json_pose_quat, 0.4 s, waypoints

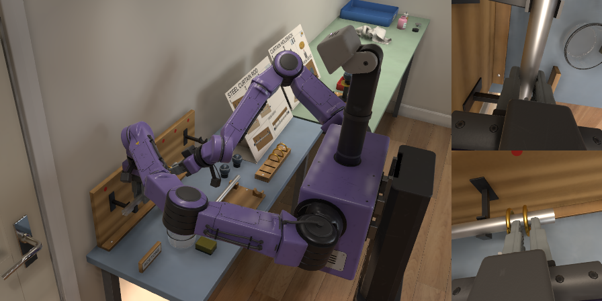R 570 -54 162, 76 -6 -64, -8 -100 0, 13. L 604 95 150, 0 0 -100, -100 8 0, 21. Base. Camera -23 1049 1073, 30 -78 -55, -92 -38 4
{"right": {"position": [0.570, -0.054, 0.162], "rotation": [0.019, 0.906, -0.036, 0.422], "gripper": 0.013}, "left": {"position": [0.604, 0.095, 0.150], "rotation": [0.000, 0.678, -0.735, 0.000], "gripper": 0.021}, "base": [0.000, 0.000, 0.000]}

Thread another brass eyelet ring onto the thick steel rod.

{"right": {"position": [0.531, -0.069, 0.183], "rotation": [0.017, 0.914, -0.037, 0.404]}, "left": {"rotation": [0.001, 0.679, -0.734, 0.000], "gripper": 0.000}}
